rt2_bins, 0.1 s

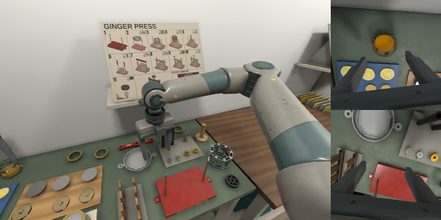R 502 -121 158, 0 0 -100, 15 -99 0, 93. L 719 525 103, -1 -1 -100, 21 -98 1, 92. Base. Head -20 32. Camera 141 -29 600, 79 -28 -54, -34 -94 0

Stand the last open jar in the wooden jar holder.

0 128 128 128 128 128 128 70 131 128 127 128 128 129 72 128 128 128 128 128
